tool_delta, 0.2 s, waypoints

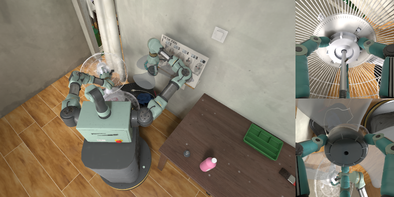R 42 949 883, 0 100 1, -66 1 -76, 73, tips 0 -43 146, 40 25 146, -37 23 146. L -422 1196 1075, -37 30 88, 88 42 23, 60, tips 0 37 146, 34 -19 146, -33 -20 146. Base. Camera 1949, 0 84 54, 100 0 0

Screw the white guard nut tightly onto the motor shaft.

R500500500500500500485t500534488i453477477m545477476 L498499500502500556485t500467487i457524476m541525473 B500500500
